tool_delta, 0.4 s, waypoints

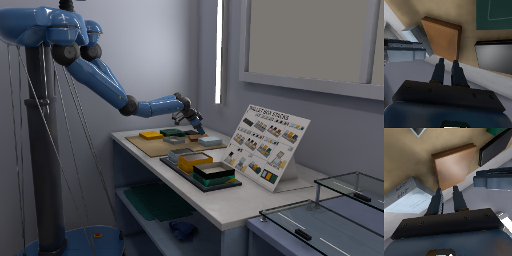R 55 444 1971, 43 75 50, -31 -39 87, 26. L 40 445 2066, 55 71 -45, 10 48 87, 21. Base. Camera 513, 0 21 98, 100 -1 0

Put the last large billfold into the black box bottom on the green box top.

R510492513501500499500 L509507513499500500500 B500500500
